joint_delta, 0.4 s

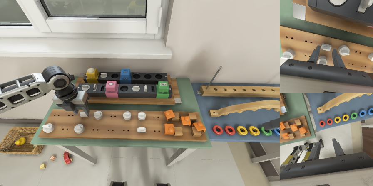R joints 82 110 -88 138 -97 76 -151, 268 -392 206, 17 0 -98, 0 -100 0, 40. L joints 43 59 -62 110 64 -84 47, 381 273 63, -1 0 -100, 1 -100 0, 40. Torso joints 453. Base. Head 2 52. Camera 115 2 539, 62 2 -78, 3 -100 0

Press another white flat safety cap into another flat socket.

L491494494488488514492460 B500500500
